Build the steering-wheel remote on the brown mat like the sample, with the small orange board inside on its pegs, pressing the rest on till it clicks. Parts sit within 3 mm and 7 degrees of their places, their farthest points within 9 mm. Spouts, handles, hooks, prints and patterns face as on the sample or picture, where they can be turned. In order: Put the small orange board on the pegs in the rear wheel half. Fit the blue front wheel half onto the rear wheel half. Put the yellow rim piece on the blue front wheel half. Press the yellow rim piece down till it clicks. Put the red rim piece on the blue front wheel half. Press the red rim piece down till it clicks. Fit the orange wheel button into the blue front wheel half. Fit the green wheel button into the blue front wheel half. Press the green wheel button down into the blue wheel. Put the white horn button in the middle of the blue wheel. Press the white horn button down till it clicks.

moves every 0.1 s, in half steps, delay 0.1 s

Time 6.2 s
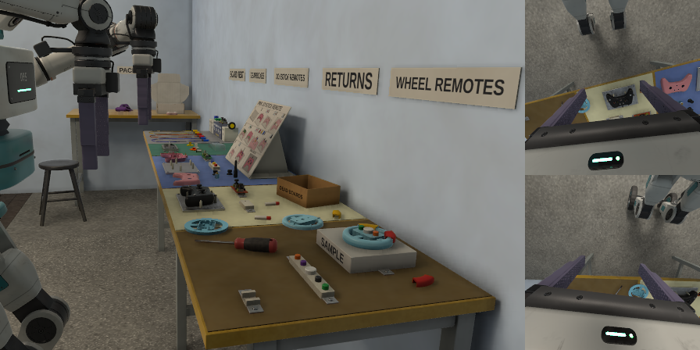C512 R422544465500600500483500598128e364468417 L421534562500600500482500598128e380478624

hold
B500500496
B500500485
B500500470
L500500497 B500500455
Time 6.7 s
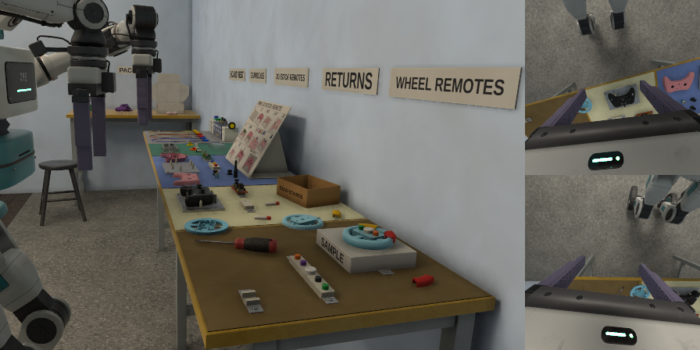C512 R420543462500600500486500599128e362468417 L422534559500600500485500599128e382478623

R498500496 B500500444
L500500497 B500500436
B500500431
B500500429
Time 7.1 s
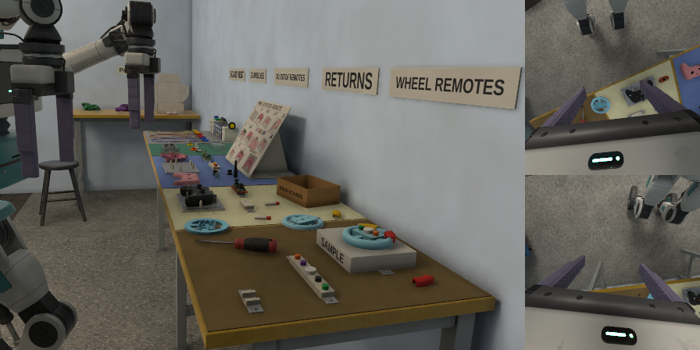C512 R405543444500600500503500600128e343468410 L424534539500600500503500600128e396478611

B500500430
B500500435
B500500444
B500500455
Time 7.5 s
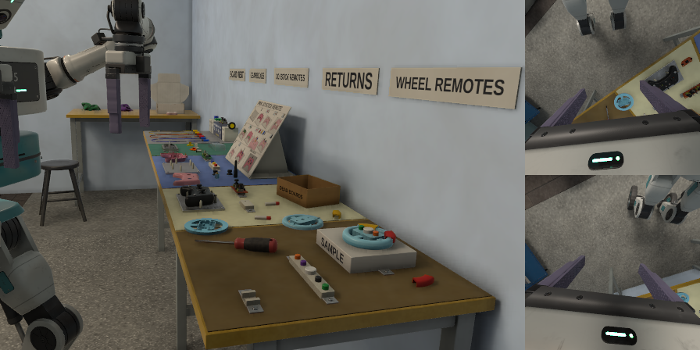C512 R385544428500600500524500597128e316468407 L423534516500600500524500597128e410478592

B500500468
R501500501 L501500501 B500500483
R503500503 L502500504 B502500495
B510500501
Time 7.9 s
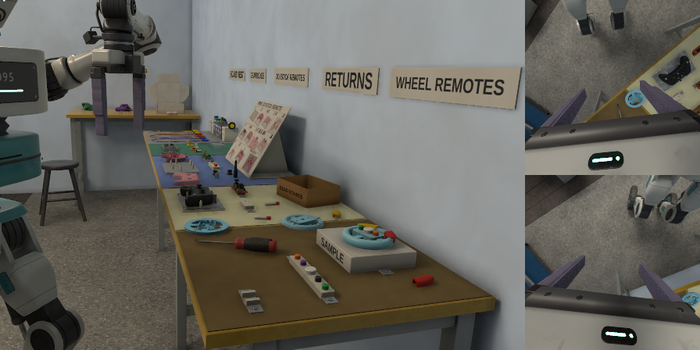C512 R376544422500600500532500595128e303468407 L421534507500600500532500595128e416478581

B521500501
B532500500
B542500500
B550500500
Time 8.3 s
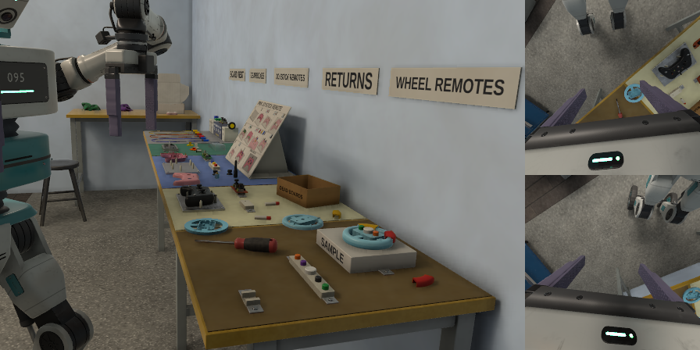C512 R384543420500600500531500595128e311468405 L429534505500600500531500595128e423478580

B557500500
B562500500
B565500500
B566500499
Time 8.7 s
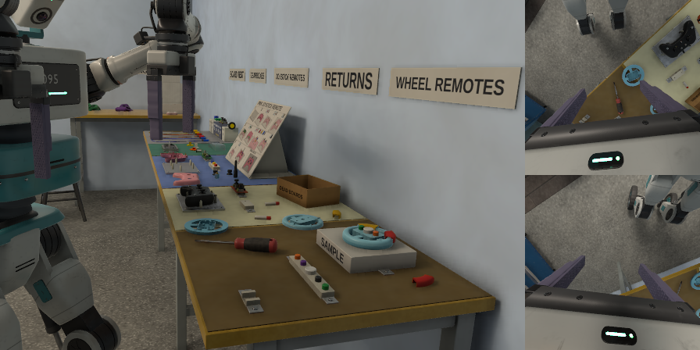C512 R411544411500600500531500595128e334468397 L456534497500600500531500595128e446478572

B565500499
B563500500
B559500500
B553500500
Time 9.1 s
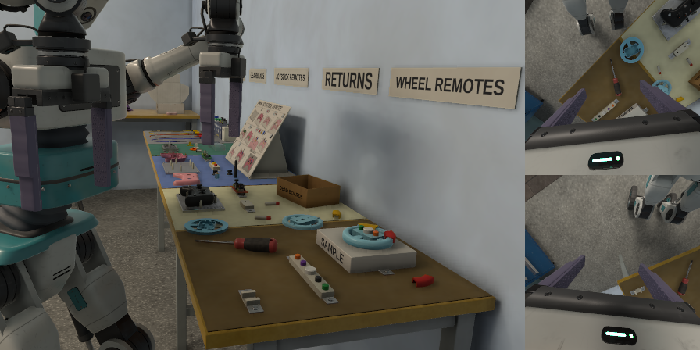C512 R438544402500600500531500595128e361468388 L483534487500600500531500595128e474478563

B545500500
B537500500
B527500500
B516500500
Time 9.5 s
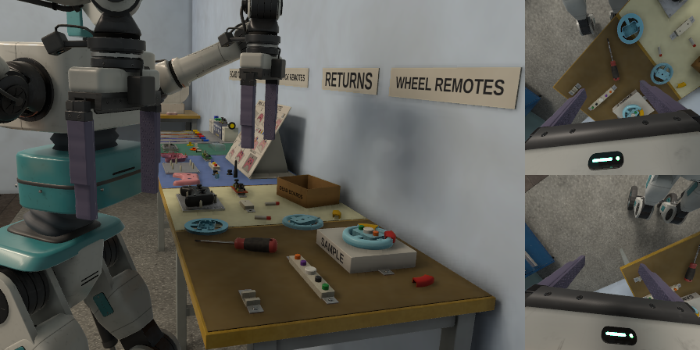C512 R454544397500600500532500595128e381468382 L499534482500600500531500595128e493478556

L497498500 B506500501
B500500508
B499500521
R501500501 B500500535
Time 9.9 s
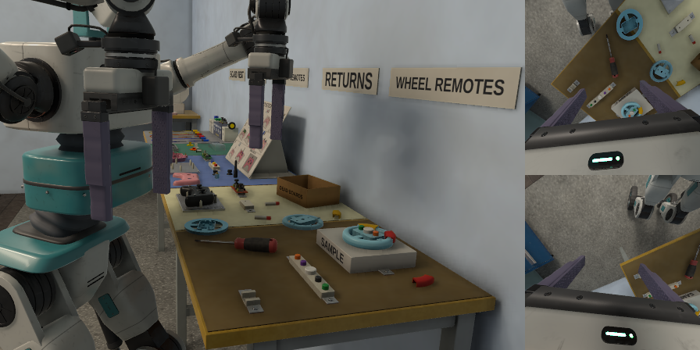C512 R460544396500600500530500595128e386468380 L503534482500600500530500595128e497478556

L503502503 B501500547
R503500503 B501500556
B500500564
B500500571
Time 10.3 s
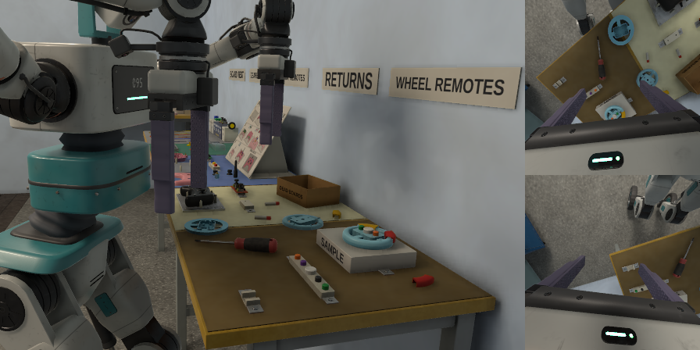C512 R473544406500600500518500598128e403467380 L506534496500600500518500598128e489478569

L499500501 B500500574
B500500574
B500500571
B500500567
